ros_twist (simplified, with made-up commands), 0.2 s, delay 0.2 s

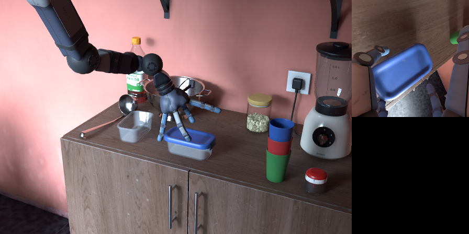R 401 -249 95, 17 -48 -86, -94 -34 1, 124, tips 0 -69 147, 114 0 129, 0 71 146, -112 0 132. Base. Camera -906 -849 790, 81 41 -41, 45 -89 1

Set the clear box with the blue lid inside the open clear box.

twist: {linear: {x: -0.001, y: -0.001, z: -0.025}, angular: {x: 0.03, y: 0.02, z: 0.03}}
gripper: {position: 0.100}
thumb: {thumb_x: 0.000, thumb_y: 0.020, thumb_z: 0.000}
index: {index_x: 0.000, index_y: 0.000, index_z: 0.000}
middle: {middle_x: 0.000, middle_y: -0.016, middle_z: 0.000}
ring: {ring_x: 0.000, ring_y: 0.000, ring_z: 0.000}
cmd_vel: {linear: {x: 0.000, y: 0.000}, angular: {z: 0.00}}
